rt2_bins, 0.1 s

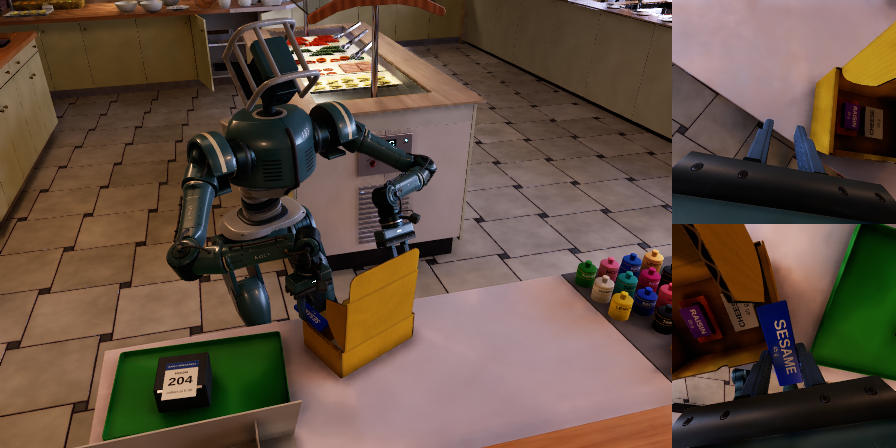R 467 -182 888, -1 -1 -100, 0 -100 1, 35. L 465 147 880, 50 -8 -86, -4 -100 7, 30. Base. Camera 1406 -795 1790, -69 52 -50, 61 79 -2

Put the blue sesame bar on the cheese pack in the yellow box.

0 135 144 124 128 128 128 180 128 128 128 128 128 128 186 128 128 128
